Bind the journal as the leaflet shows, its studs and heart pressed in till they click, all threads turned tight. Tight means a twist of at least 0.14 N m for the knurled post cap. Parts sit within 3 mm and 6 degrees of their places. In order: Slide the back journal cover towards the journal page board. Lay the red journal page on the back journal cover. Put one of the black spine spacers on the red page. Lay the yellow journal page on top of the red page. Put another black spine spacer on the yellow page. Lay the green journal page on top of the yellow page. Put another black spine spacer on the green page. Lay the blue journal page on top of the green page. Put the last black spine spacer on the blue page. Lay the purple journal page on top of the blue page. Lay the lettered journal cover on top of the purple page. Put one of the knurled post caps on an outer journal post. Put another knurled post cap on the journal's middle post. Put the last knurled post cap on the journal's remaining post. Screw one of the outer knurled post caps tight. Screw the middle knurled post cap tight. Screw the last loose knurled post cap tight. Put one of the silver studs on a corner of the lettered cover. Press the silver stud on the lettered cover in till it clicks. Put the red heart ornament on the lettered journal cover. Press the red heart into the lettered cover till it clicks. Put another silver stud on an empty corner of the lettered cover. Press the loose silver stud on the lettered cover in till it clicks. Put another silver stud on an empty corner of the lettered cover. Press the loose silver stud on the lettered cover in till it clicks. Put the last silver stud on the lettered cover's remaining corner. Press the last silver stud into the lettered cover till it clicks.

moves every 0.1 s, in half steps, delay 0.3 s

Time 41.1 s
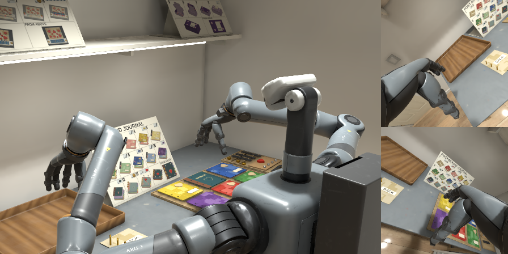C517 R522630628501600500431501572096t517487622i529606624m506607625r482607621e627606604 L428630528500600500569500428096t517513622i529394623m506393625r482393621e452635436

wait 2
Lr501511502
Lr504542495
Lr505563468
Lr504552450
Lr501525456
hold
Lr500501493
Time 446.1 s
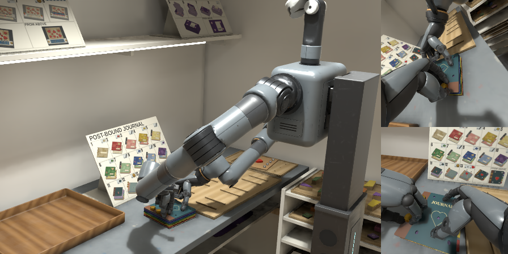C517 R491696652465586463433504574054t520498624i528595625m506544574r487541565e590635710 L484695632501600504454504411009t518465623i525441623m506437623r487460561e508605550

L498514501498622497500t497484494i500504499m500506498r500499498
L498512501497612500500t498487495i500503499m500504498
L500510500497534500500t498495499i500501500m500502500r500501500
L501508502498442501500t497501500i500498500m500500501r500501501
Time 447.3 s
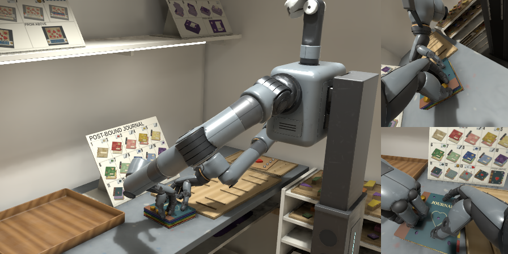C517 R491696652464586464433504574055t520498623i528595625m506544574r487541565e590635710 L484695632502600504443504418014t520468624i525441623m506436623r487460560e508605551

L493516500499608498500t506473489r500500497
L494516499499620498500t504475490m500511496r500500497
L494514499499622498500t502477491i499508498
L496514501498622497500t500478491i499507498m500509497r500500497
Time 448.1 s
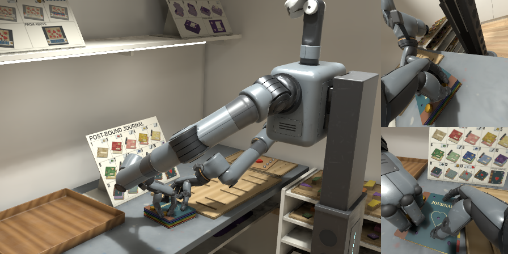C517 R491696653464586464433504574055t520498623i528595625m506544574r487541565e590635710 L483695632505600501402505480009t521464623i525441623m506438623r487459559e498608572

L503508500501394502500t496502500i500496501m500499501
L500508500501382502500t498502500i500495501m500498501
L500510500500380500500t499502500i500495501m500498501
L500514500498380501500t498498500i500495502m500498501r500501507
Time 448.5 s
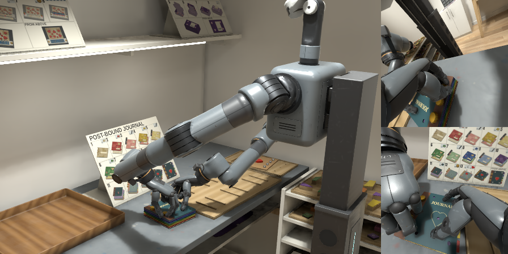C517 R491696653464586464433504574055t520498623i528594625m506544574r487541565e590635710 L483695632504600500402504482010t521466623i525443622m506437622r487459559e500608567

L500516500500380503500t499484495i500502500m500505499r500500505
L499516498501392502500t502471489i499508498m500511497r500500501
L496516498500470500500t505465483i499511496m500515494r500500497e521506481
L494516499500558500500t508468485r500500497e487532535
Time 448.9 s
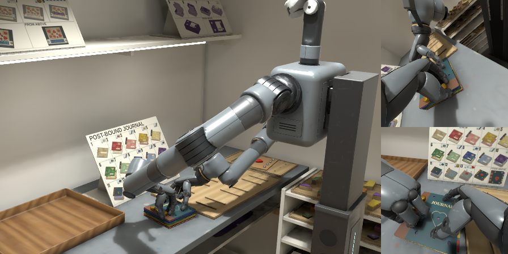C517 R491696653464586464433504574055t520498623i528595625m506544574r487541565e590635710 L484695632502600503452504412013t518468623i525441622m506435623r487460563e511604547

L492516499500606497500t506470486i499510497m500513495r500500497
L494516499499620496500t504474489i499508498m500511496r500500497
L496514501499622498500t502476490i499508498
L496514501499622498500t501478491i499507498m500509497r500499498
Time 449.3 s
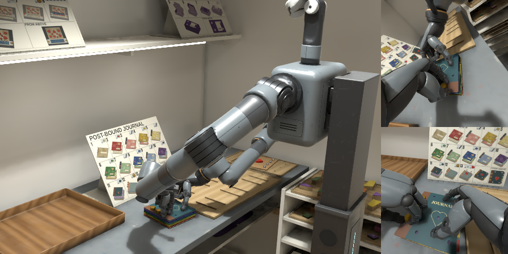C517 R491696652465586463433504574054t520498624i528595625m506544574r487541565e590634710 L484695632501600504454504411009t517464622i525441622m506437623r487460561e509606550

L497514502499622498500t500480493i500505499m500508498r500499498
L498512504497610500500t500485494i500503499m500506498
L500510503497532500500t498494498i500501500m500502499r500501500
L501510502500442500500t496501500i500498500m500499500r500501501
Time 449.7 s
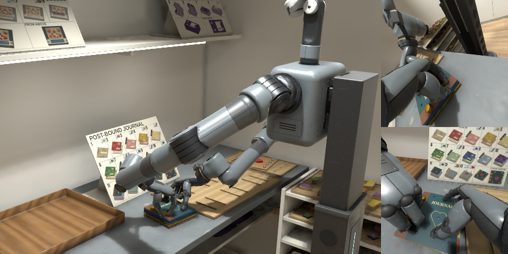C517 R491696653464586464433504575055t520498623i528595625m506544574r487541565e590634710 L483695632505600502405505470008t520464623i525442622m506437623r487459559e501609566

L503510500501394502500t496502500i500497500m500499500
L503510500501384502500t498503500i500495501m500498501r500500501
L500510500500382500500t499502500i500495501m500498501
L498512501500380500500t497502500i501493503m500495502r500500508
